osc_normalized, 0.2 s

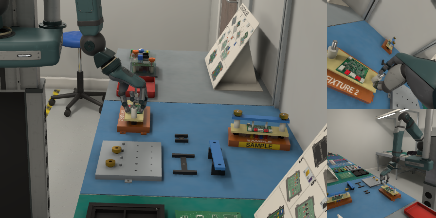R 168 429 72, 2 6 -100, 27 96 6, 15, tips 15 26 124, 16 67 126, 7 44 67. Base. Camera 1730 308 679, -92 13 -36, 12 99 4

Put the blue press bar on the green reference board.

[0.000, 0.000, 0.000, 0.000, 0.000, 0.000, 0.71, 0.000, 0.000, 0.000, -0.006, -0.005, 0.000, 0.000, -0.001, 0.016, 0.000, 0.000, 0.000]
